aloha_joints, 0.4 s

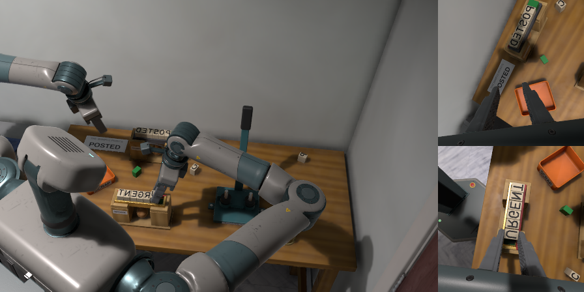R joints 82 15 -81 119 -88 82 -18, 407 85 128, -16 27 -95, 86 52 0, 27. L joints 102 72 -88 141 -97 94 -138, 462 363 208, 33 10 -94, -39 -89 -23, 46. Torso joints 661. Base. Camera -225 -532 1290, 57 37 -73, 59 -81 5
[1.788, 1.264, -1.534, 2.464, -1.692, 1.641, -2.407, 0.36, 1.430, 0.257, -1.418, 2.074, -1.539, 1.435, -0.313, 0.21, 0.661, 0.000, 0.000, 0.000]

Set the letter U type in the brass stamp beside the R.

[1.788, 1.264, -1.534, 2.464, -1.692, 1.641, -2.407, 0.36, 1.415, 0.255, -1.432, 2.073, -1.561, 1.427, -0.313, 0.15, 0.661, 0.000, 0.000, 0.000]
